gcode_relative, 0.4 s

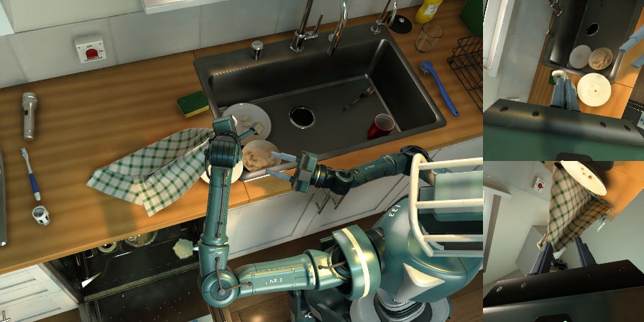R 398 266 1058, 53 85 4, -58 40 -71, 43. L 469 379 1186, 67 -36 -65, -72 -10 -69, 2. Camera -150 671 2241, 43 -24 -87, -33 -94 9

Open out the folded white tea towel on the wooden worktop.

T1 G91 G1 X-19.9 Y-2.9 Z-7.0 A19.2 B18.2 C6.1 S43.0
T2 G91 G1 X-11.5 Y-0.7 Z73.2 A-7.1 B5.8 C20.2 S0.0
